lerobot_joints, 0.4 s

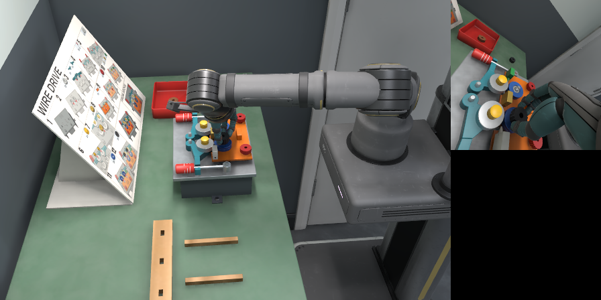R joints 114 -57 101 85 20 94 107, 447 44 940, 0 0 -100, -49 -87 0, 21, tips 14 22 104, 21 56 106, 5 55 105. Torso joints 485. Base. Camera 507 832 1583, -6 -75 -66, -100 8 0
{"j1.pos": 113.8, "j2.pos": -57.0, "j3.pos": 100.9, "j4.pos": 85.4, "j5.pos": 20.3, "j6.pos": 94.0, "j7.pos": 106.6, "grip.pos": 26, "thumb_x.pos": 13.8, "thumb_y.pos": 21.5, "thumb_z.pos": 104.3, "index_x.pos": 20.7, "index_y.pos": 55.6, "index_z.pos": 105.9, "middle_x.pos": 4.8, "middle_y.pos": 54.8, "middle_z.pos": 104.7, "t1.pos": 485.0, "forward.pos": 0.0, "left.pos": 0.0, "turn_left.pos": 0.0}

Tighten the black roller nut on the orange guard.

{"j1.pos": 113.6, "j2.pos": -56.9, "j3.pos": 100.9, "j4.pos": 85.5, "j5.pos": 20.1, "j6.pos": 93.4, "j7.pos": 105.9, "grip.pos": 8, "thumb_x.pos": 16.2, "thumb_y.pos": 31.0, "thumb_z.pos": 101.9, "index_x.pos": 19.2, "index_y.pos": 49.2, "index_z.pos": 103.8, "middle_x.pos": 4.6, "middle_y.pos": 50.7, "middle_z.pos": 103.1, "t1.pos": 485.0, "forward.pos": -0.1, "left.pos": 0.0, "turn_left.pos": 0.0}
